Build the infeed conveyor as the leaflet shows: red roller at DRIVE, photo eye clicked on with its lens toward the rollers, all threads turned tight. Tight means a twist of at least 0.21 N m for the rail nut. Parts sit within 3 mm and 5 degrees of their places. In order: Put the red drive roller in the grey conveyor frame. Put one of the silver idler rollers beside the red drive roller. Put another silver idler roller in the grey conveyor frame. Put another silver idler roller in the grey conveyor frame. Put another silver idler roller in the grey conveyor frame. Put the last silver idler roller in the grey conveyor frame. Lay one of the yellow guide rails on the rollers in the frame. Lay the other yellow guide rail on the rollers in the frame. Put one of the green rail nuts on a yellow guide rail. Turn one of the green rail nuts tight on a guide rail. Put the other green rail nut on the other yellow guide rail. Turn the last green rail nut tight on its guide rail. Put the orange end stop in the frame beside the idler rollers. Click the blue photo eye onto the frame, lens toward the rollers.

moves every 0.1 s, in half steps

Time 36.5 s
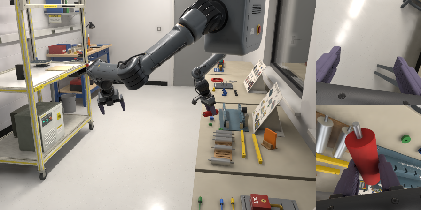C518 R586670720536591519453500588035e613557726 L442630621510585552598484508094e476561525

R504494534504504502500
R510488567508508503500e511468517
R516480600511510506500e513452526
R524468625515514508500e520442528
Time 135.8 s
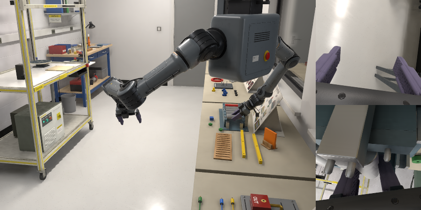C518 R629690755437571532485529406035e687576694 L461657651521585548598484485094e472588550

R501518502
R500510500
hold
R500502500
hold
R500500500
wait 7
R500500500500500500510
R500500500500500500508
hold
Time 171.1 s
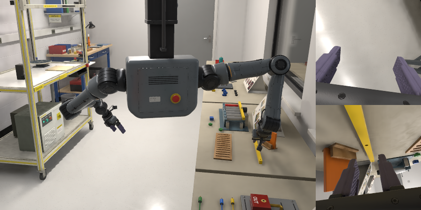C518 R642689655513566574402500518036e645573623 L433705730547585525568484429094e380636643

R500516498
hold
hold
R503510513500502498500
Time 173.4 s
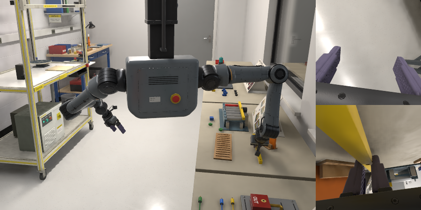C518 R645701666515566574402501519016e646585629 L433705730547585525568484429094e380636643

R499454504e497450493
R499436512e493430486
R496424526
R493414539
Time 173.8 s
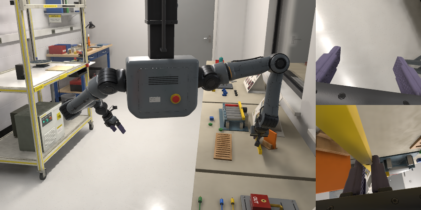C518 R644686670515566574402501519016e645570625 L433705730547585525568484429094e380636643

R493412552
R489426569502498502500
R485444585
R483466595
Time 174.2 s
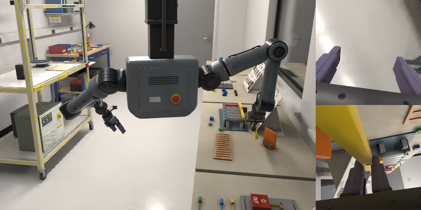C518 R641671686514566574402500518016e639553622 L433705730547585525568484429094e380636643

R484486601
R483496605
R483498607
R483498605
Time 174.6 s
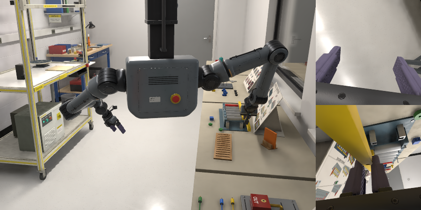C518 R637671709514565574402500518016e640556624 L433705730547585525568484429094e379636643

R481498604
R481498604500498500500
R481498604
R481498604
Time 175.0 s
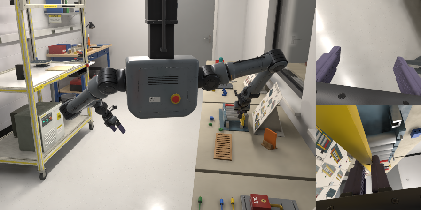C518 R633671732513566574402500517016e644568630 L433705730547585525568484429094e380636643

R481498604
R483498605
R483498605
R482498602
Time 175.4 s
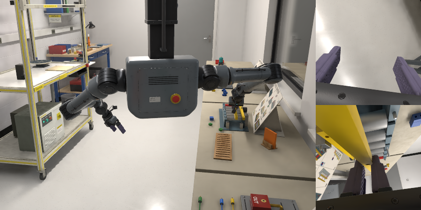C518 R629670756513566574402500517016e645586639 L433705730547585525568484429094e380636643

R482498602
R481498604
R481498604
R482498602500498500500
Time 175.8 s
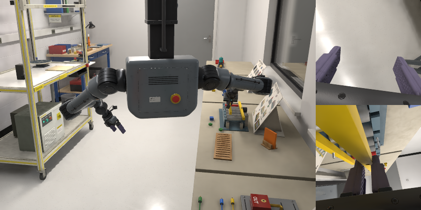C518 R625670779512566574401499517016e639606653 L433705730547585525568484429094e380636643

R483500597e450550577
R487508577
R492516556
R496522528
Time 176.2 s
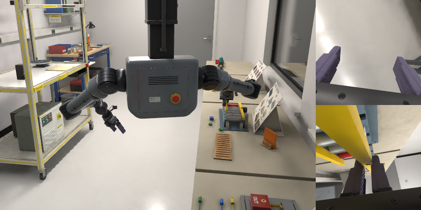C518 R622673794512566574401499516016e629615667 L433705730547585525568484429094e380636643

R500520510
R502514500
hold
hold
hold
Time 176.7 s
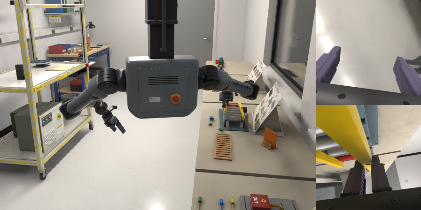C518 R622675794512566574401500516016e627617669 L433705730547585525568484429094e379636643

hold
R500502500
R500504500
R500508500
R500510500
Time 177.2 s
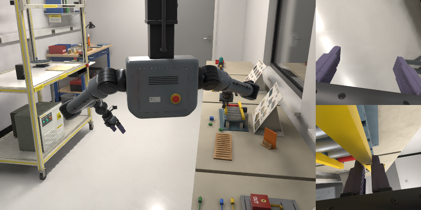C518 R622677794512566574401500516016e627617669 L433705730547585525568484429094e379636643

R500510500
R500508500
R500508500
R502510500
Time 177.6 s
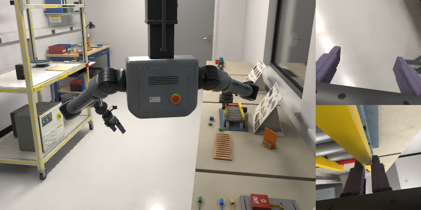C518 R622679794512566574401500516016e627618669 L433705730547585525568484429094e379636643

R502510500
R500510500
R500510500
R500510500
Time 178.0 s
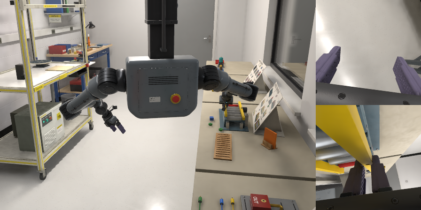C518 R622681794512566574401500516016e626619669 L433705730547585525568484429094e380636643

R500508500
R500508500
R500510500
R500510500
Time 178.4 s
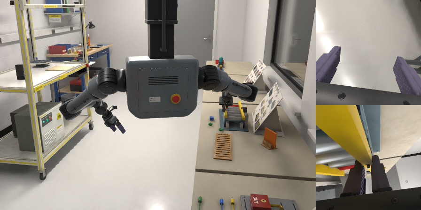C518 R622683794512566574401500516016e626620669 L433705730547585525568484429094e379636643

R500508500
R500508500
R498514498
R498516498
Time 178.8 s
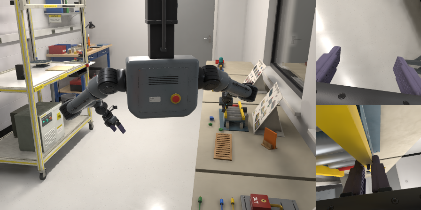C518 R622684794512566574401500516016e625620669 L433705730547585525568484429094e380636643

R498500498
hold
hold
hold
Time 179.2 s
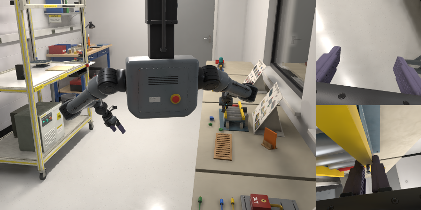C518 R622684794512566574401500516016e625620669 L433705730547585525568484429094e379636643

R502498500
hold
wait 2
R502498502
R502500502
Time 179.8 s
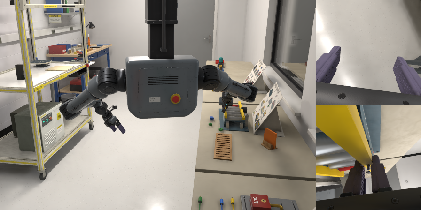C518 R622684794512566574401500516016e625620669 L433705730547585525568484429094e379636643

R500504500
R500506500
R500506500
R500504500
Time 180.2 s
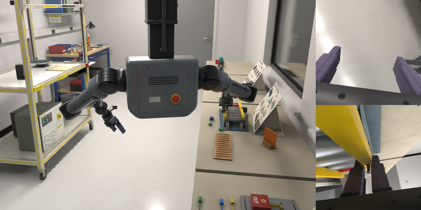C518 R622685795512566575401500516016e625621669 L433705730547585525568484429094e379636643

R500504500
hold
hold
R500502500500502500510
hold
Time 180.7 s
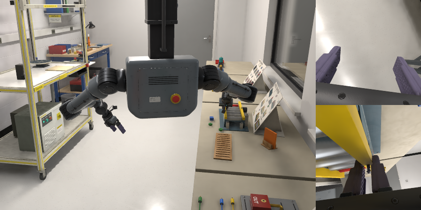C518 R622685794513565575401500517016e625621669 L433705730547585525568484429094e380636643

hold
hold
hold
hold
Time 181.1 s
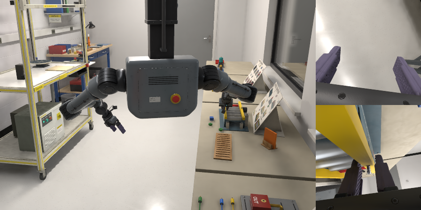C518 R622685794513565575401500517026e625621669 L433705730547585525568484429094e380636643

R500494500
R501480496
R499464494
R499450494
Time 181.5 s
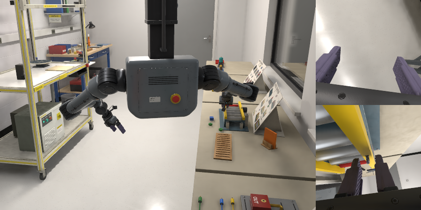C518 R622681794513565575401500517026e626619668 L433705730547585525568484429094e379636643

R499446494
R499448496
R498458498
R500468500
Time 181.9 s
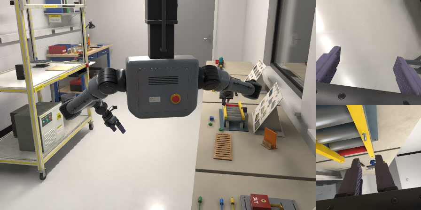C518 R622669793513565575401500517026e629615666 L433705730547585525568484429094e380636643

R500482500
R500494500
hold
hold
R500498500 L500498500
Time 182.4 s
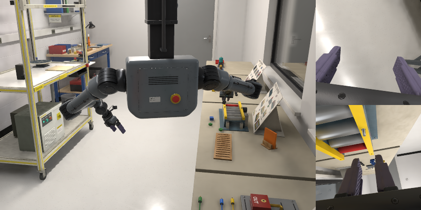C518 R622668793513565575401500517026e630615666 L433705730547585525568484429094e379636643

R500492500e502486502 L500492500e500492500
R500482500e500476502 L500482500e500482500
R500470502e500470502 L500472502e500470500
R500464500e500464502 L500464500e500464500
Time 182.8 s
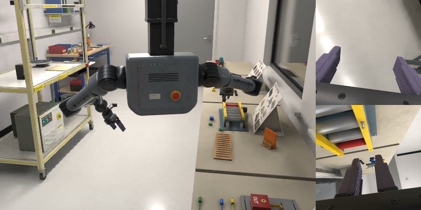C518 R622663793513565575401500517026e630610667 L433700730547585525568484429094e379632643

R500456500e500458500 L500454500e498458500
R500450500e500456500 L500450500e498456500
R500452500e500458500 L500452500e498456500
R500458500e500458500 L500458500e500458500
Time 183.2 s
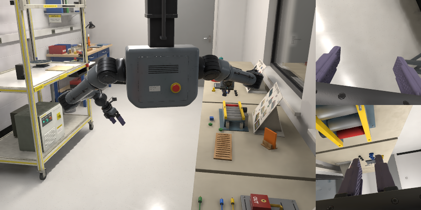C518 R622652793513565575401500517026e630601667 L433689730547585525568484429094e379623643

R500458500e500458500 L500458500e500458500
R502458500e500458500 L500460500e500460500
R500460500e500460500 L500460500e500460500
R500462500e500460500 L500462500e500460500
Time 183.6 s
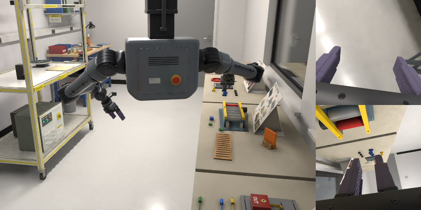C518 R622643793513565575401500517026e630592667 L433680730547585525568484429094e379614643

R500460500e500460502 L500460500e500460500
R500460500e500460500 L500460500e500460500
R500460500e500460500 L500460500e500460500
R500462500e500462500 L498462500e500460500
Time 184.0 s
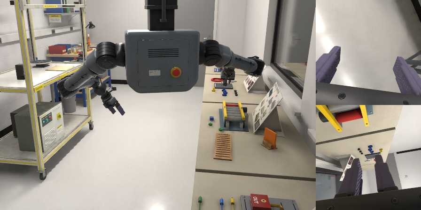C518 R622634793513565575401500517026e630583667 L433671730547585525568484429094e379605643

R500462500e500462500 L498462500e500460500
R500462500e500460500 L500460500e500460500
R500460500e500460500 L500462500e500460500
R500458500e500460500 L500460500e500460500
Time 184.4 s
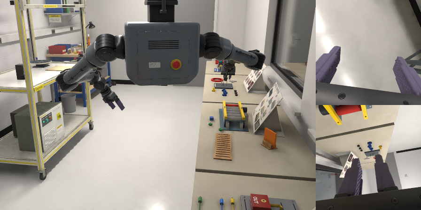C518 R622626793513565575401500517026e630574667 L433663730547585525568484429094e379596643

R500460500e500460500 L500460500e500460500
R500460500e500460502 L500460500e500460500
R500462500e500460500 L500462500e500462500
R500464500e500462500 L500462500e502462500
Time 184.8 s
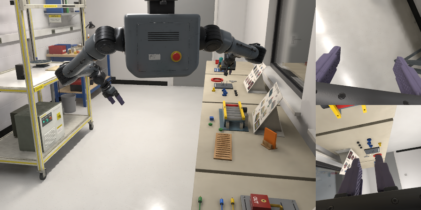C518 R622617793513565575401500517026e630565667 L433654730547585525568484429094e379587643

R500470500e498464502 L500470500e504464499
R500480500e498472502 L500480500e504472501
R500490500 L502490498e500486500
hold
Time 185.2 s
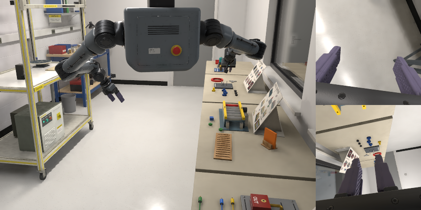C518 R622614793513565575401500517026e630559667 L433651730547585525568484429094e380581643

L500498500
hold
hold
hold
B498496506
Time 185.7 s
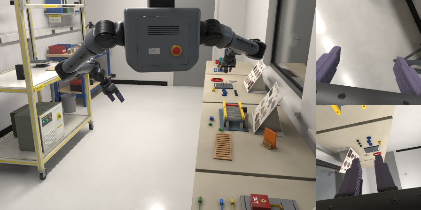C518 R622613793513565575401500517026e630559667 L433650730547585525568484429094e379581643

B494486519
R500500498 B488473536
B484461550
B481454560
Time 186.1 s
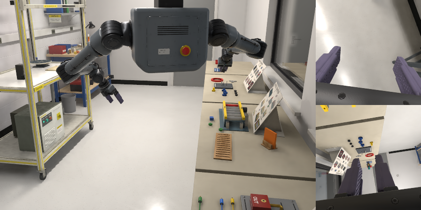C518 R614614801505565576400500507026e634559676 L432650720544585530575484436094e387581628

B480450565
B481450565
B482455560
B485463550
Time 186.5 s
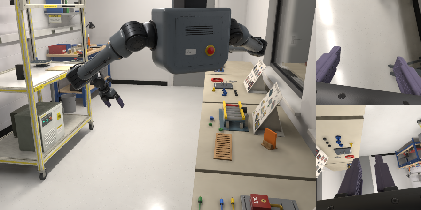C518 R597613814491565575401500488026e641559696 L434650699537585538586484452094e408581600

B489473537
B494485520
B496494509
B491492515
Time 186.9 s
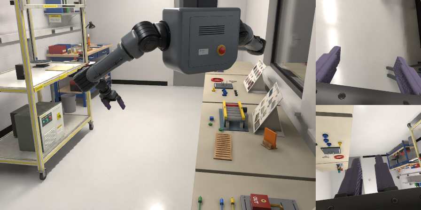C518 R589613818485565574402500480026e642559704 L435650692534585541589484458094e417581591

B482483532
B473472548
B467464559
B464460565
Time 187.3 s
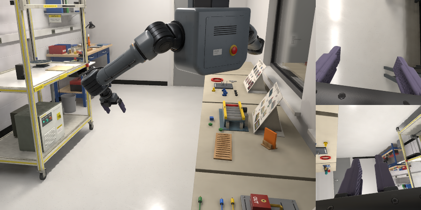C518 R574613819475565572405500468026e642559712 L438650673529585545594484470094e434581571

B464460566
B466463562
B471469552
B478477539
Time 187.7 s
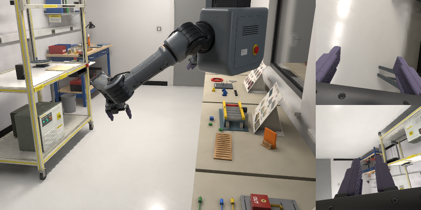C518 R555613816462565566413500451026e641559724 L449650647520585549598484489094e463581546

B488486523
hold
hold
hold
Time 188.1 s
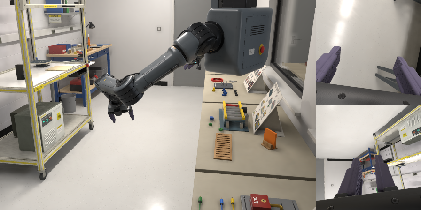C518 R550613815460565564415500447026e640559727 L451650643518585550598484493094e470581542

hold
hold
hold
hold
R496498501501500502500
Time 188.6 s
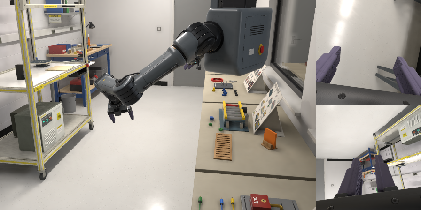C518 R550613815460565564415500447026e640559727 L451650642518585550598484492094e470581542

R485490503504502505500
R467480506505506511500e484516499
R453468509507512520500e475530496
R444462511508516524500e470538492
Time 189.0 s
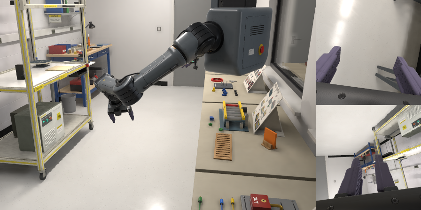C518 R544609817457559568413494451026e637563726 L451650642518585550598484492094e470581542

R445456513508522529500e462548488
R453454517506530535500e458554483
R473462517502540540500e455562476
R500478517495548541500e454570467
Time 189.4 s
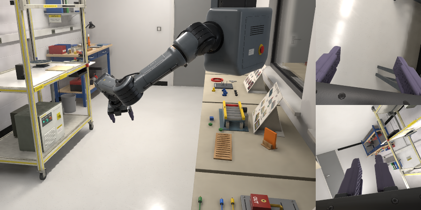C518 R534600820461546580408472471026e628574722 L451650642518585550598484493094e470581542

R528504512486556542500e452574458
R560536504476564542500e453576448
R586574490465568540500e456574438
R607614467455570537500e460572430
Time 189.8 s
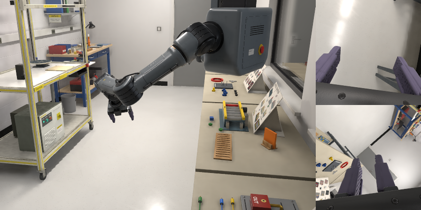C518 R543604821480550584417446513026e618591711 L451650642518585550598484492094e470581542

R617644440449572535500e463568425
R619666412442572532500e467562423
R612674385439568529500e471554422
R598670363440564526500e477546423
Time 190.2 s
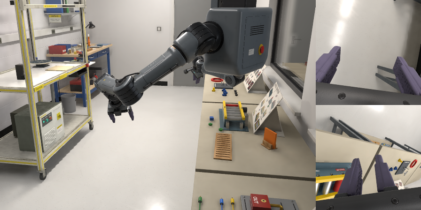C518 R571641803505583556460450577026e611605694 L451650642518585550598484492094e470581542

R582656350440558523500e482538427
R565634350445552520500e485530434
R550608361453544517500e489522444
R535582381461536514500e492516454
